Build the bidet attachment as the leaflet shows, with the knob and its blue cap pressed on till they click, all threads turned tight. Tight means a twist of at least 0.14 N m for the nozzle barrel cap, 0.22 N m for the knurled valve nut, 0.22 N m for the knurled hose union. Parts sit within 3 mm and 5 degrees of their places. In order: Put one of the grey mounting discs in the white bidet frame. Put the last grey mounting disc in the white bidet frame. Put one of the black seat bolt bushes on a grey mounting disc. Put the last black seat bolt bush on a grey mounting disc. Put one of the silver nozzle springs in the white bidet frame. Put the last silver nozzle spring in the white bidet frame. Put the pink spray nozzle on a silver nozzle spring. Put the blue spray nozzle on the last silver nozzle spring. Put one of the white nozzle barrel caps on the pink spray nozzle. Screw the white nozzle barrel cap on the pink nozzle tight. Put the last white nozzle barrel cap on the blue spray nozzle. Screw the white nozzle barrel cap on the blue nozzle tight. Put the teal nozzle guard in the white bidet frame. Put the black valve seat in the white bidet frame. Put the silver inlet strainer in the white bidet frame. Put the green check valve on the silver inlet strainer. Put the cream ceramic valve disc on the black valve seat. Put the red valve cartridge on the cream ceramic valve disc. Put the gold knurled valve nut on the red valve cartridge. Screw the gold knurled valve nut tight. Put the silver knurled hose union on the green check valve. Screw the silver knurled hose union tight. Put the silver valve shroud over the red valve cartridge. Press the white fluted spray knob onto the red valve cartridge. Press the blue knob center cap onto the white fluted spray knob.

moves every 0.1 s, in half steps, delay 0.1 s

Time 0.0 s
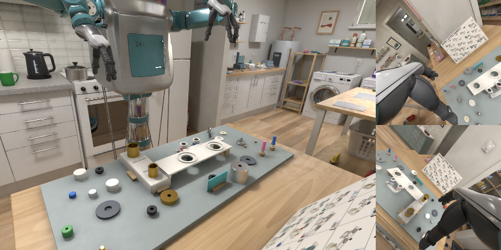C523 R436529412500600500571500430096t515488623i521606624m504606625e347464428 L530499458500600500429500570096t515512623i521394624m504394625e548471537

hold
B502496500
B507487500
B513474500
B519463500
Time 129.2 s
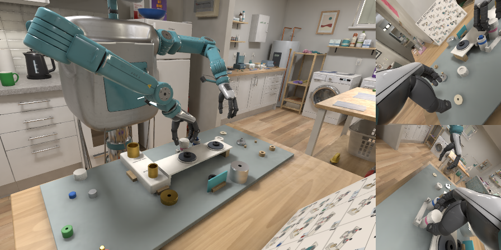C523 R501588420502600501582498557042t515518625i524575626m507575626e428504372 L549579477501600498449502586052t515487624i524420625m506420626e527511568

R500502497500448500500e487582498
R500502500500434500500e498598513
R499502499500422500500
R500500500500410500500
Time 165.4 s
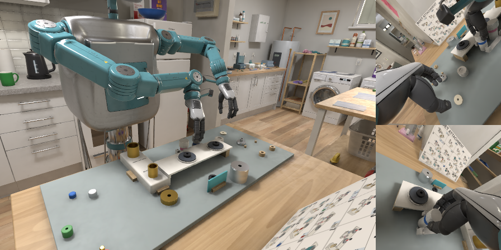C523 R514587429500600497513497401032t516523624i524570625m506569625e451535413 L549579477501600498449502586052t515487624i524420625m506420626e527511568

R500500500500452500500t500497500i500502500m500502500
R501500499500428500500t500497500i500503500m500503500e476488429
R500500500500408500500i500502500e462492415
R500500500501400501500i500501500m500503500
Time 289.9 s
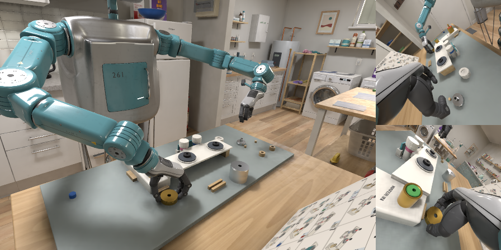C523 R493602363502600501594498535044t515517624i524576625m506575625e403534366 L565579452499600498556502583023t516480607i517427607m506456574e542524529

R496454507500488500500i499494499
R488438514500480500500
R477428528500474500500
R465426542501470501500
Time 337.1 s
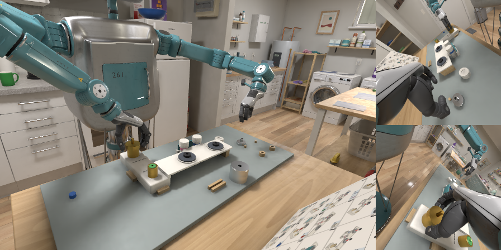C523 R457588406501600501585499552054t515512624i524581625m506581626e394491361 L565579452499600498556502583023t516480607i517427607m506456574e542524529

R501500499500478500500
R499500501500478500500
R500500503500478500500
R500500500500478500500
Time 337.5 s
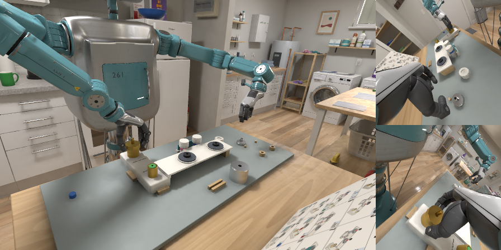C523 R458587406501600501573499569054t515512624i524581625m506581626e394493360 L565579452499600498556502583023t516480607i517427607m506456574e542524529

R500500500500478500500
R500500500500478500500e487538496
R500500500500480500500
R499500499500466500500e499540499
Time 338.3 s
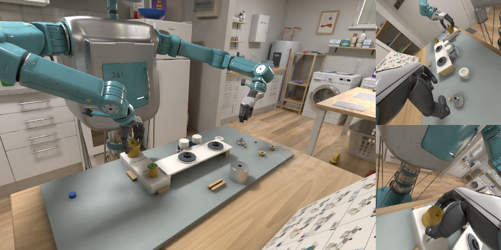C523 R457587406500600501518499598054t515512624i524581625m506581626e396510359 L565579452499600498556502583023t516480607i517427607m506456574e542523529

R501500501499394501500e596504530
R501500501499394501500
R500500500497394500500e586494539
R500502500497392500500
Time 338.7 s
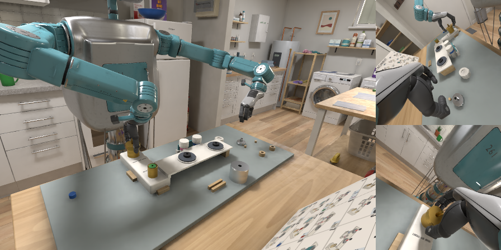C523 R458587406499600502443498582054t515512624i524581625m506582626e415512365 L565579452499600498556502583023t516480607i517427607m506456574e542524529

R501500499497392500500e569488542
R500500500497404500500
R501500499497426500500
R500502500499452501500e522490517
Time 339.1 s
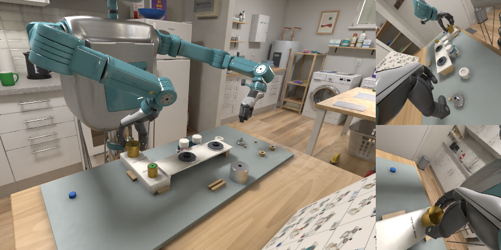C523 R458587406499600501403498526054t515512624i524581625m506581626e429511373 L565579452499600498556502583023t516480607i517427607m506456574e542523529

hold
R500500500499496499500
hold
R501500499500500500500
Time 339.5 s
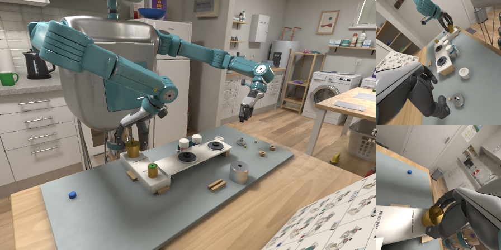C523 R458587406498600500400498497054t515512624i524581625m506582626e432509375 L565579452499600498556502583023t516480607i517427607m506456574e542523529

hold
R500500500
Rt500505500i500495500m500495500
hold
Rt500505500i500495500m500495500
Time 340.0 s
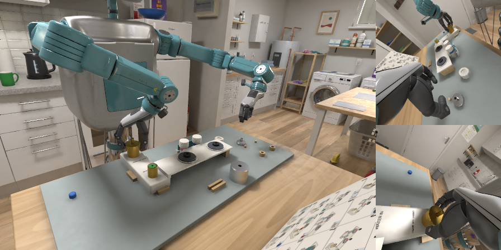C523 R458587406498600500400498497054t515512624i524581625m506581626e432509375 L565579452499600498556502583023t516480607i517427607m506456574e542523529

Rt500504500i500495500m500494500
Rt500502500i500499500m500498500
Rt501512498i499494499m500494498
Rt502522495i499490498m500490496
Rt502526494i498487498m500488496
R500500500500504500500
R500500500500518500500t501526494i498486497m499486496
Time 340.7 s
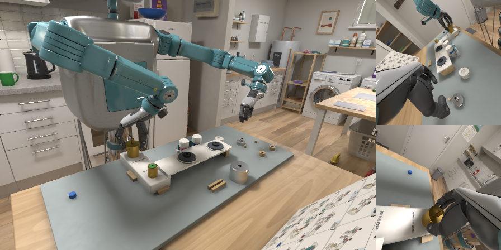C523 R458587406498600500400498497042t516518624i524576625m507576625e432509375 L565579452499600498556502583023t516480607i517427607m506456574e542523529

R500500500500536500500i499486497
R500500500500556500500
R500500500500574500500e464506474
R500500500500588500500
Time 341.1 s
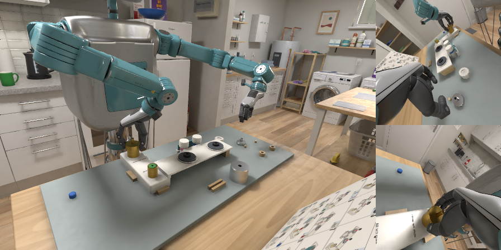C523 R458587406498600500403498522042t514518624i524575625m506576625e429511373 L565579452499600498556502583023t516480607i517427607m506456574e542523529

R500500500500594500500e440504464
R500500500501596499500
R500500500501596499500e424500465
R500500500500596500500
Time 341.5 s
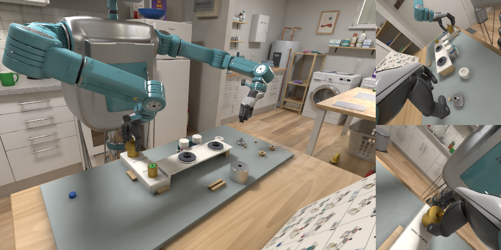C523 R457587406499600501439499579042t514518624i525575625m506576625e416512365 L565579452499600498556502583023t516480607i517427607m506456574e542524529

R501500499500596500500
R501500499501596499500e418490479
R501500499501596499500t503526493
R501502499500596500500
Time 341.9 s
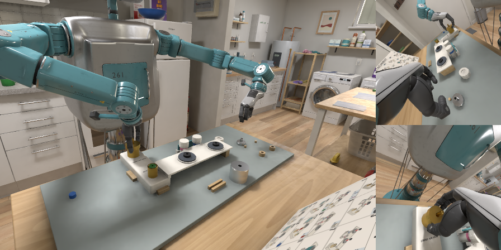C523 R457588406500600501507499600042t514518624i525575625m506576625e399511360 L565579452499600498556502583023t516480607i517427607m506456574e542524529

R501500499500590500500e455462496
R501500499499570499500
R500500500500554500500
R499500501503546500500e483494500
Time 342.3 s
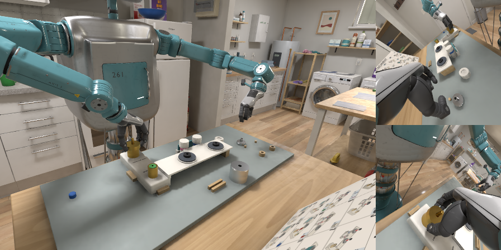C523 R458588406501600500566499575042t515518624i525575625m506575625e388503359 L565579452499600498556502583023t516480607i517427607m506456574e542523529

R499500504503548500500e456546498
R499500501500560500500e439582500
R499500499497572500500
R499502499499582501500
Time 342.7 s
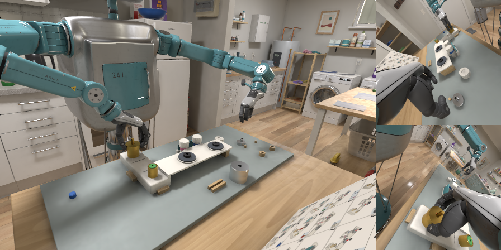C523 R457588406501600501586499551042t514518624i524574625m506575625e381510359 L565579452499600498556502583023t516480607i517427607m506456574e542524529

R500502497500592500500
R500500497499588499500t505527494
R500500500499574499500
R500500500499562499500e547538511
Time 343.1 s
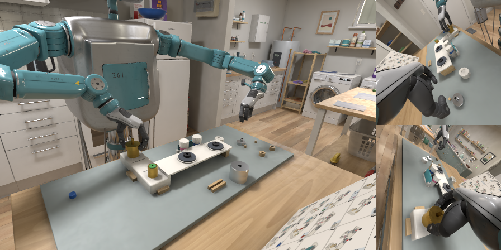C523 R457588406501600500599499484042t515518624i525574625m506575625e379525361 L565579452499600498556502583023t516480607i517427607m506456574e542524529

R500500500500552500500
R500500500500548500500
R500500500499548501500
R500500500499548501500
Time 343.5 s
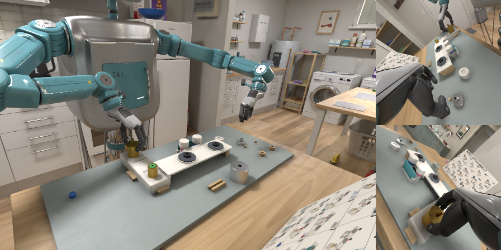C523 R457588406502600500584498445042t515518624i525574625m506575625e389533363 L565579452499600498556502583023t516480607i517427607m506456574e542523529

R500500500500546500500e548532521
R500500500500546500500
R499500499499548501500e546528525
R499500501499540501500e546504516
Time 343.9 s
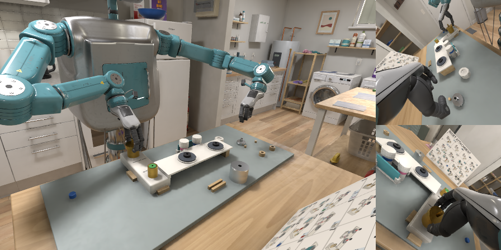C523 R458588406501600499560499420042t514518624i525574625m506575625e399541368 L565580452499600498556502583023t516480607i517427607m506456574e542524529

R499500501500526500500e545472501
R497500500500518500500e541460494
R500500500500498500500t508526493i497487497m500486496e493508501
R500500500 L500498500
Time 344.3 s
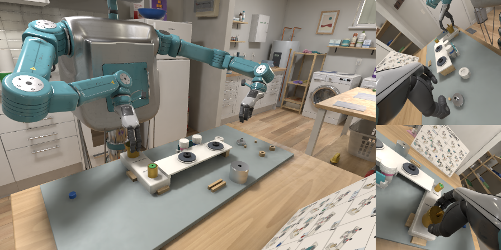C523 R458588406501600499541498409041t512518624i525574625m506576625e408537369 L565580452499600498556502583023t516480607i517427607m506456574e542524529

hold
hold
hold
R501500501500514500500e531472498
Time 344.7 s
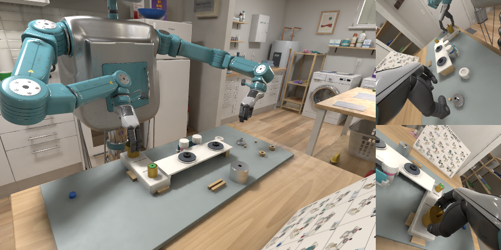C523 R458588406501600499545499411042t513518624i525574625m506576625e405540369 L565579452499600498556502583023t516480607i517427607m506456574e542523529

R501500501500528500500e558448497
R500500500500522500500t509526493i497486497e544460499
hold
hold
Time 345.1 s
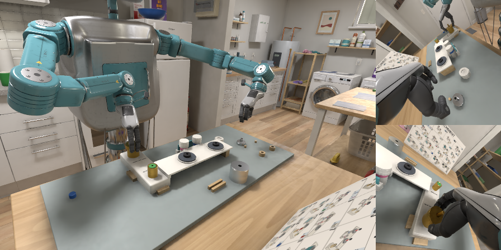C523 R458588406501600499534498406041t512518624i525574625m506576625e412533369 L565580452499600498556502583023t516480607i517427607m506456574e542524529

hold
R500500500500510500500e511492503
R500500500500516500500e521484505
Rt510527493
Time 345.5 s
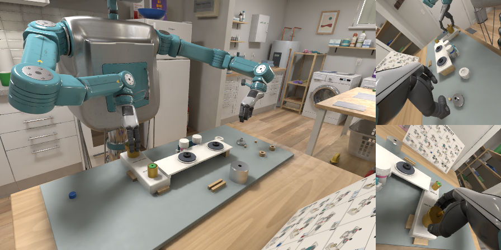C523 R458588406501600499531498405041t513518624i525574625m506576625e414532369 L565579452499600498556502583023t516480607i517427607m506456574e542523529

hold
hold
R499500501500510500500e511492503
R499500501500516500500e520486506
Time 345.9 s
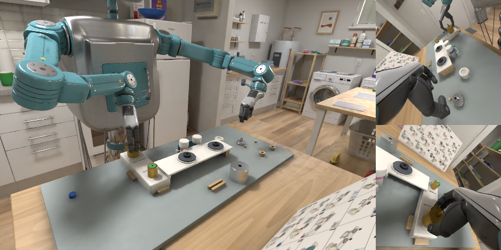C523 R458588406501600499528498404041t513518624i525574625m506576625e415530369 L565579452499600498556502583023t516480607i517427607m506456574e542523529

Rt510527493
R499500499501506501500
hold
hold
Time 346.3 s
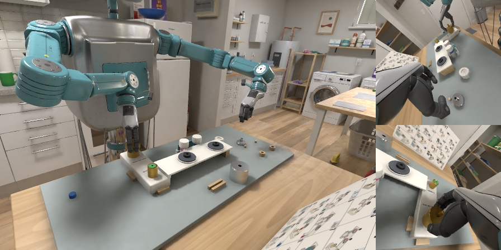C523 R458588406501600499522499402042t514518624i525574625m506576625e418528369 L565579452499600498556502583023t516480607i517427607m506456574e542523529

R499500501t508520496i497489498m500489497
Rt503507499i499496499m500496499
Rt500499500i500501500m500501500
Rt500499500i500501500
Rt500498500i500502500m500501500
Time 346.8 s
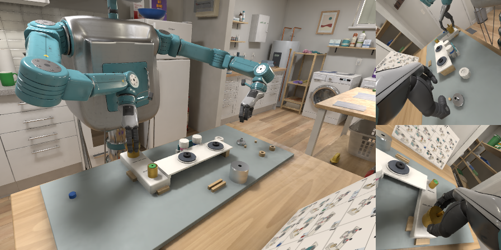C523 R458588406501600499521499402044t514517624i525575625m507577625e418528370 L565579452499600498556502583023t516480607i517427607m506456574e542523529

Rt501498500i500502500m500502500
Rt501494500i499505500m500505500
Rt501496500i499505500
Rm500502500
Ri499501500
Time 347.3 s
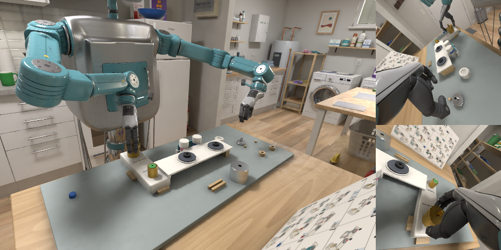C523 R457588407501600499521499402055t515512624i524582625m507582625e418529370 L565579452499600498556502583023t516480607i517427607m506456574e542523529

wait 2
Lt501500501i500498502
Lt501504508i500492510m499499511
Lt502515516i502480517m499487534
Lt499526516i503473514m499457548
Rt501501500 Lt498526509i505479507m501442538
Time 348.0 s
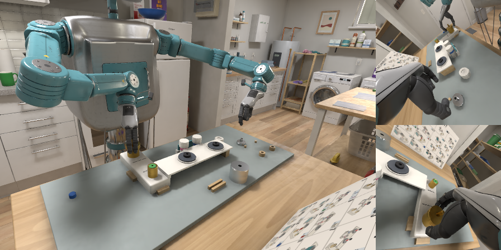C523 R458588406501600499521499402055t515512624i524582625m507582625e418529370 L565579452499600498556502583041t518489619i517412622m505452597e542523529

Lt499517501i503488500m501457518
Lt499508498i505496499m501476501
Lt499504499m501488500
hold
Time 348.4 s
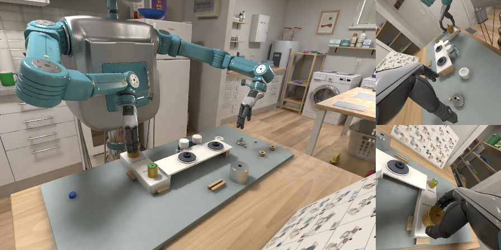C523 R458588406501600499521499402054t515512624i524582625m507582625e418529370 L565579452499600498556502583096t516510623i522397625m506400625e542523529

Lt500501500m500496500
hold
R500500500500498500500 L500506500t500492502i500501500m500504500
R500498500500490500500e501484496 L500524500t500488502i500507500m500509500
R500496500499478499500e503464489 L500542500t500489501i500508499m500512500
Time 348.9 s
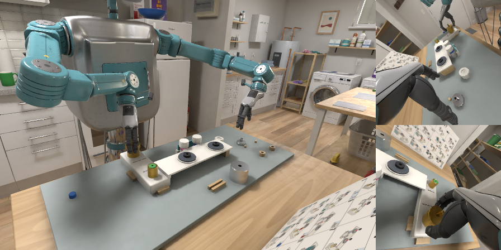C523 R458588407501600499521499402054t515512624i524582625m507582625e418528370 L565580452499600498556502583096t515511623i524399626m506395625e542523529

R500498500500460500500e492450483 L500552500t500489500m500511500
R499500499500440500500 L500554500t500491499i500507499m500512500
R499498499500426500500 L500538500t500490500i500511500m500512500
R497498500501420501500 L500522500500502500500t500494500i500506500m500507500
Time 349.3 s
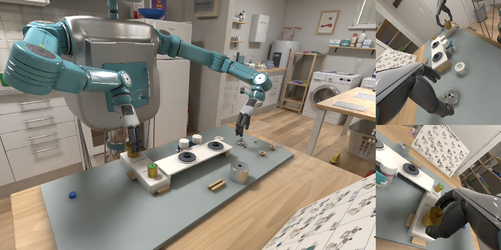C523 R458587406501600499549498413054t515512624i524582625m507582625e415519366 L565590452499600498556502583073t515496625i524409625m506409625e541528527

R499498499501418501500 L500508500t500495500i500503500m500501500
R499500499500416500500e406470475 Lt500499500i500502500m500503500
R499498501501416499500e398486481 Lt500497500i500504500m500504500
R499498499503418500500e405488489 Lt500498500i500502500m500502500
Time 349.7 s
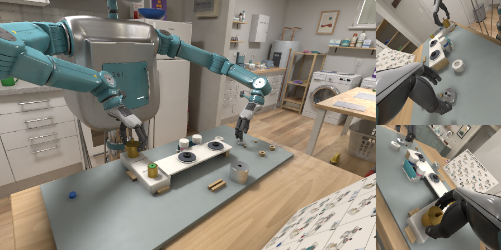C523 R457587406501600499590499457054t515512624i523582625m507582625e398511360 L565593452499600498557502582059t515489624i524416625m506415625e541529526

R500498497501418501500e432482496 Lt500501500m500501500
R500498497500420500500e458476499 Lt499500500i500501500m500501500
R501498499501434499500e483472500 Lt500496500i500503500m500503500
R503494497501454499500e497474500 Lt500498500i500501500m500501500
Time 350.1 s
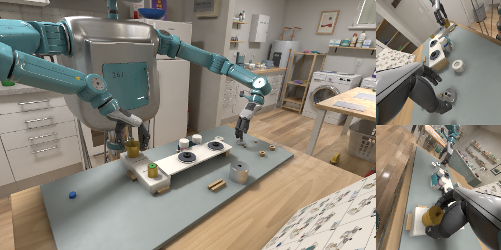C523 R457587406500600500599500517054t515512624i523582625m507582625e383507358 L565593452499600498557502582056t515489625i524418625m506418626e541529526

R501482499501478499500e496480501 Lt500496500i500502500m500502500
R501464499e484484501 Lt500501500i500499500m500499500
R500444497e470484501 Lt500501500
R496436482501504501500e463476505 Lt500501500i500499500m500499500
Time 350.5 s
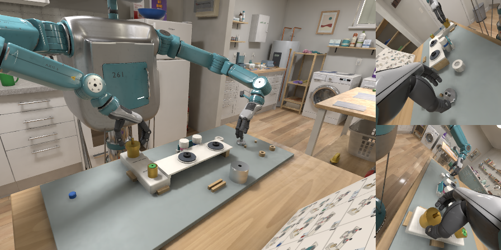C523 R457583406501600501593498537054t515512624i523582625m507582625e382502359 L565593452499600498557502582051t515486625i523420625m506420626e541529526

R491448448500512500500e440484508
R486464416500516500500e429494510
R480480402500518500500
R483490399500518500500
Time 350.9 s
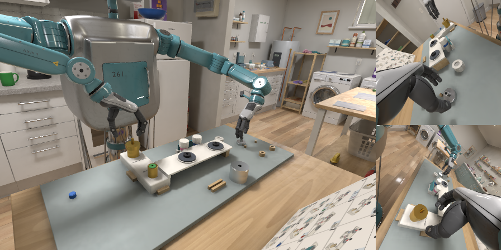C523 R455572396501600501595498530054t515512624i523582625m507582625e369499360 L565593452499600498557502582052t515487625i524419625m506419626e541529526

R483496399499518501500e452516513
R483502402499518501500
R486510414500516500500
R488516431499514499500
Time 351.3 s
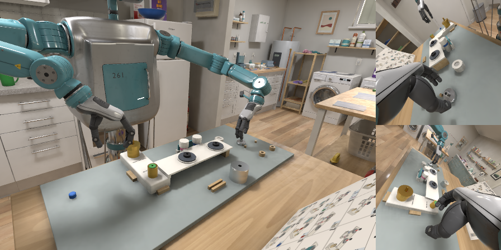C523 R451570374502600501599498517054t515512624i523582625m507582625e359502363 L565593452499600498557502582052t515487625i524419625m506419626e541530526

R492518455497510500500
R496518476499506501500
R499512490
hold
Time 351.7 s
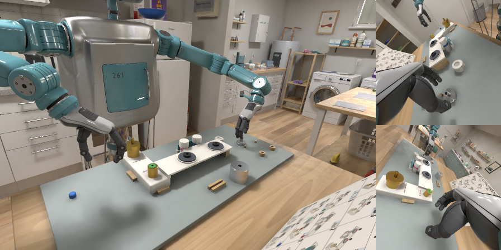C523 R449573363502600500600498510054t515512624i523582625m507582625e357504364 L565593452499600498557502582052t515487625i524419625m506419626e541530526

hold
hold
hold
L500510500
L500518500
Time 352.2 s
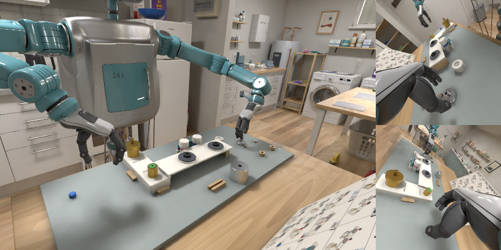C523 R449574363501600500600499509054t515512624i523582625m507582625e357504364 L565593452499600498557502582052t515487625i524419625m506419626e541530526

L500522500
L501522499
L500524500
L499524499
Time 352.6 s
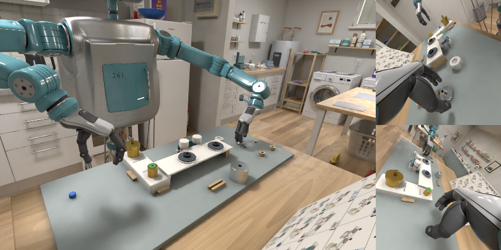C523 R449574363501600500600499509054t515512624i523582625m507582625e357504364 L565597452499600498557502582052t515487625i524419625m506419626e541532525

L500520500
L500514500
L500508500
L500504500
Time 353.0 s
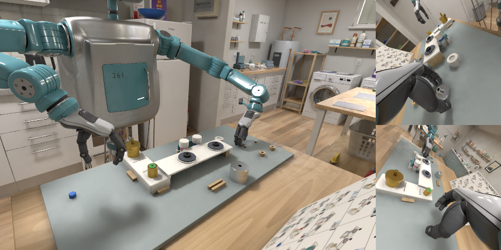C523 R449574363501600500600499509054t515512624i523582625m507582625e357504364 L565602452499600498557502582052t515487625i524419625m506419626e540534523

L500502500
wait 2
Lt500497500i500503500m500503500
Lt500495500i500505500m500505500
Lt500495500m500505500
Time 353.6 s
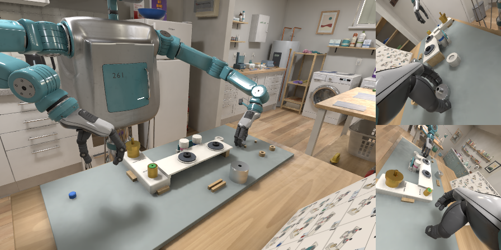C523 R449574363501600500600499509054t515512624i523582625m507582625e357504364 L565602452499600498557502582050t515486625i524421625m506421626e540534523

Lt500495500i500505500m500505500
Lt500496500i500505500m500505500
Lt500496500i500505500m500505500
Lt500496500i500505500m500505500
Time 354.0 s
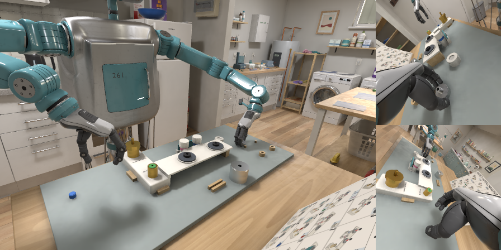C523 R449574363501600500600499509054t515512624i523582625m507582625e357504364 L565602452499600498557502582038t515480625i524427625m506427626e540534523

Lt500495500i500505500m500505500
Lt500499500i500501500m500501500
Lt500495499i500502499m500502499
Lt501491498i500503499m500503498
Lt501488497i499505499m500505498
L500498500
L499486499500498500500i499506499m500506499
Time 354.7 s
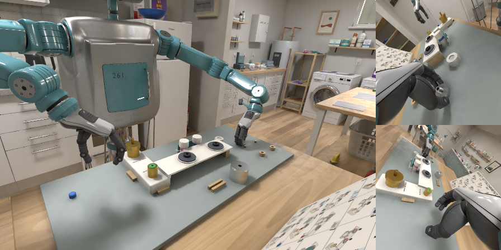C523 R449574363501600500600499509054t515512624i523582625m507582625e357504364 L565602452499600498557502582033t516478624i524429625m506430625e540534523

L497472497500494500500
L486458488499488499500e505474526
L471448476499480499500
L451446458499474501500
